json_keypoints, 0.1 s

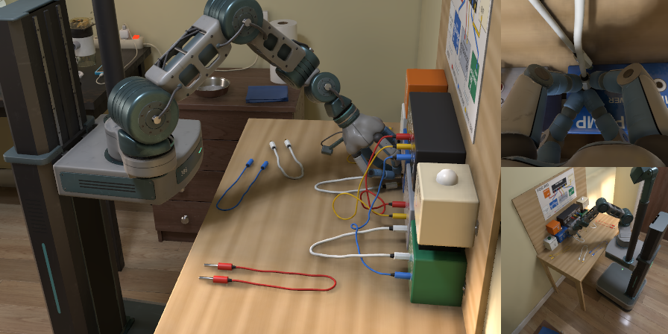R 639 148 831, 67 0 -75, 53 71 47, 5, tips 0 -16 154, 20 0 157, 0 8 151, -10 0 152. Base. Camera 676 -1212 1551, -24 85 -47, 97 25 -5
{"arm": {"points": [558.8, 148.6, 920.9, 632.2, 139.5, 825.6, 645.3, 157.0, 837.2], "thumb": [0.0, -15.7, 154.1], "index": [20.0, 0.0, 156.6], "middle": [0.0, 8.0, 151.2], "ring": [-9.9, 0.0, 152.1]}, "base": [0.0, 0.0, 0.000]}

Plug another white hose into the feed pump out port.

{"arm": {"points": [567.3, 144.9, 919.8, 645.1, 141.5, 828.0, 654.6, 156.3, 837.6], "thumb": [0.0, 6.3, 141.1], "index": [-18.5, 0.0, 128.6], "middle": [0.0, -17.5, 131.2], "ring": [17.1, 0.0, 131.1]}, "base": [0.1, 0.0, 0.000]}
